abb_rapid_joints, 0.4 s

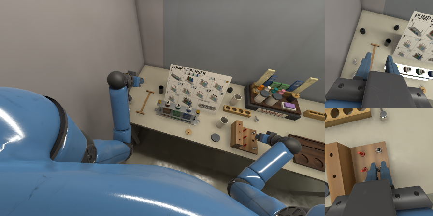R joints 38 12 90 18 -77 -38, 527 -482 889, 49 -1 -87, -1 -100 1, 12. L joints 17 9 133 11 -97 -9, 543 312 1122, 71 2 -71, 4 -100 0, 38. Torso joints 742. Base. Head 18 58. Camera 96 20 1653, 50 16 -85, 31 -95 0
T_ROB_R: MoveAbsJ [38.1,11.6,89.7,17.8,-77.4,-38.1], vmax, fine, tool0;
T_ROB_R: g_MoveTo 12.1;
T_ROB_L: MoveAbsJ [16.8,8.9,132.8,10.6,-97.5,-9.0], vmax, fine, tool0;
T_ROB_L: g_MoveTo 37.6;
Set_torso [742.2];
Set_base [0.0,0.0,0.0];
Set_head [17.8,58.3];

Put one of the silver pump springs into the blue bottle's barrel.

T_ROB_R: MoveAbsJ [30.2,8.7,105.6,14.3,-88.3,-26.9], vmax, fine, tool0;
T_ROB_R: g_MoveTo 8.9;
Set_base [0.0,0.1,0.0];
Set_head [17.7,58.2];
